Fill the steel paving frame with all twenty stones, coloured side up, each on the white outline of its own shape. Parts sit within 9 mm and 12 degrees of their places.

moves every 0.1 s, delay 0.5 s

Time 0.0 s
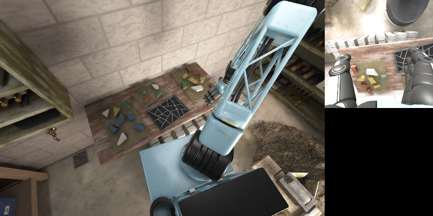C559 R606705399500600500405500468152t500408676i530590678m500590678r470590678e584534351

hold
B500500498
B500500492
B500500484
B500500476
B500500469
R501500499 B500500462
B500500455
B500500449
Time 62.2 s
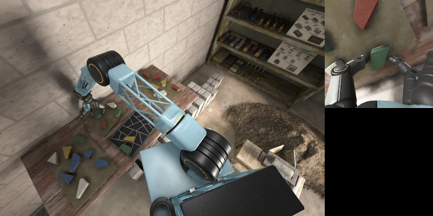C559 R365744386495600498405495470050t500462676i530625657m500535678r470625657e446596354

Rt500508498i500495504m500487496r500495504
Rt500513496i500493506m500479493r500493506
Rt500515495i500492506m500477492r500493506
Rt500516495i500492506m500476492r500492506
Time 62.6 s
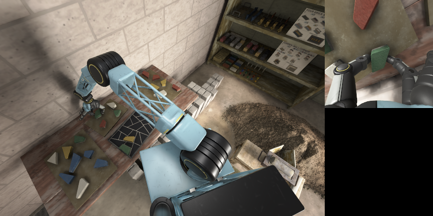C559 R365745386495600498405494470038t500468676i530625657m500529678r470625657e446597354

R500498500i500492506r500492506
R500491500i500492505r500492506
R500482500i500492505r500492505
R502472500500501500500i500492505r500492505
R506468500500503500500i500492505r500492505
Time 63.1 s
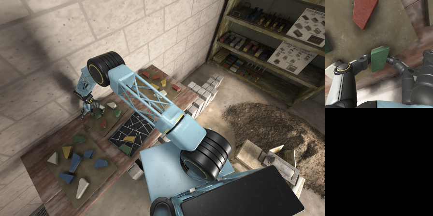C559 R365745386495600498405495470035t500469676i530617663m500528678r470618663e446597354

R517473499500509500500i500492504r500492504
R531482498499516500500i500491504
R545491496499521500500
R555496496500524499500i500496502r500496502
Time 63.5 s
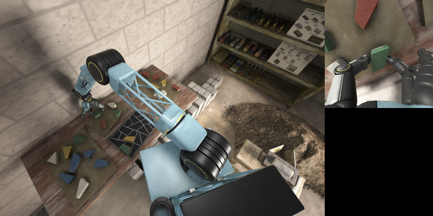C559 R365741386495600499405494470035t500469676i530608669m500527678r470609669e447594354

R559498495500525499500
R560498496500525499500
R561499496499525499500
R561499496499525499500
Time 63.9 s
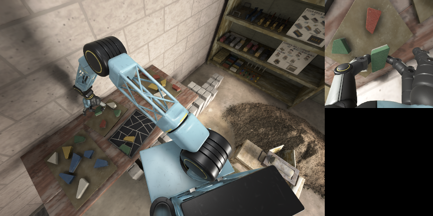C559 R372731386494600499402494483035t500469676i530598674m500527678r470599674e451581353

R560499496500525499500
R560499495500525499500
R560500495500525499500
R560501496500525499500
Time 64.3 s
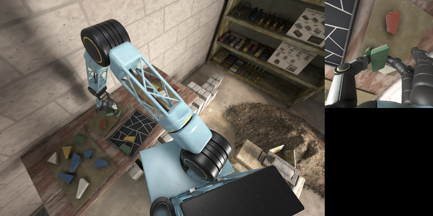C559 R397730384494600502402494520035t500469676i530595676m500527678r470596676e457566350

R557504496499524499500
R553506496499523499500
R542509497500520500500
R530509497500515500500
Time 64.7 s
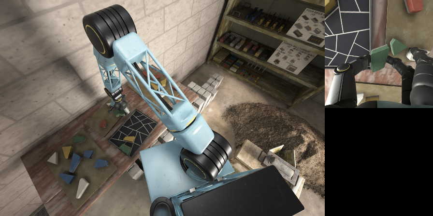C559 R426730382495600503420494559035t500469676i530594676m500527678r470595676e464557349

R518507498500509499500
R508504499500504499500
R502502500
hold
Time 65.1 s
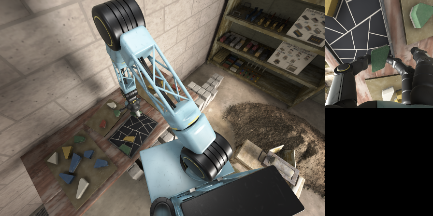C559 R450733380497600504446494584035t500469676i530594676m500527678r470595676e471553352

hold
hold
hold
Ri500510495r500510495
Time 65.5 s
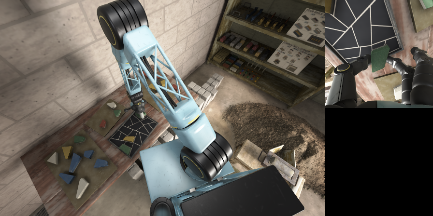C559 R456736380497600505456494590035t500469676i530594676m500527678r470595676e473554355

hold
Ri500510495r500510495
Ri500509494r500509494
Ri500509494r500509494
Ri500509494r500509494
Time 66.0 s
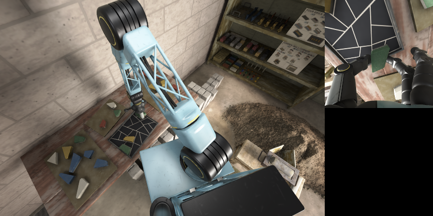C559 R456736380498600505456494590035t500469676i530594676m500527678r470595676e472554355

Ri500509494r500509494
Ri500508494r500509493
hold
hold
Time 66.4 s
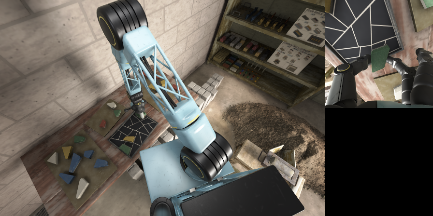C559 R456736380498600505456494590035t500469676i530605671m500527678r470606671e472554355

R501501500499501500500
R501503500
R501506500499501500500
R500508500
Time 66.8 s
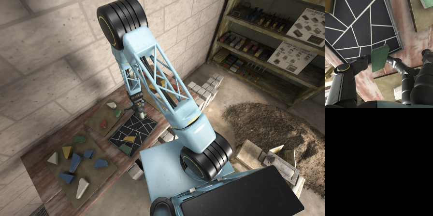C559 R456736380498600505456494590035t500469676i530617662m500527678r470620662e472554355

R500512500
R500514500
R500514500
R501513499
